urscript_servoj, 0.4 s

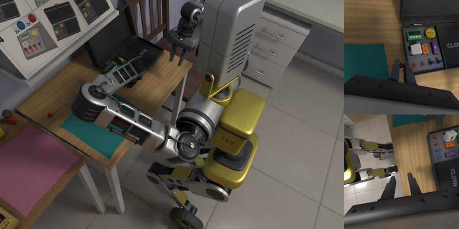R joints 135 69 -108 138 -54 76 -22, 271 -165 131, 1 34 -94, 100 -1 0, 32. L joints 121 19 -117 117 -105 55 84, 441 2 50, 50 -19 -85, -36 -93 0, 12. Torso joints 235. Base. Camera -42 586 939, 20 -52 -83, -87 -48 9
servoj([2.3584, 1.2023, -1.8881, 2.4002, -0.9460, 1.3337, -0.3912]) # right
rq_move(181) # right
servoj([2.1085, 0.3279, -2.0496, 2.0435, -1.8392, 0.9597, 1.4705]) # left
rq_move(228) # left
set_torso([0.235])
set_base([0.000, 0.000, 0.0000])

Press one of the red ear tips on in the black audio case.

servoj([2.3597, 1.2016, -1.8868, 2.3990, -0.9438, 1.3345, -0.3909]) # right
servoj([2.1171, 0.2062, -1.9987, 2.0546, -1.8321, 1.0058, 1.5998]) # left
rq_move(239) # left
